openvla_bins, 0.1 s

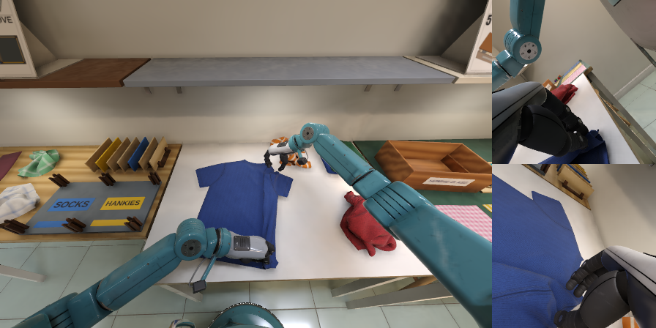R 121 10 690, 0 70 72, -85 -38 37, 32, tips 15 23 124, 21 70 125, 4 70 125. L 52 267 463, 41 63 66, -91 33 25, 0, tips 14 -40 125, 23 -51 126, 3 -51 126. Base. Head -1 46. Camera 1340, 0 -70 -72

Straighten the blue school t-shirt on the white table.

131 128 127 128 136 135 85 128 128 128 128 128 128 128 128 128 128 128 128 128 128 128 0 128 128 128 128 128 128 128 128 128 128 128 128 128 128
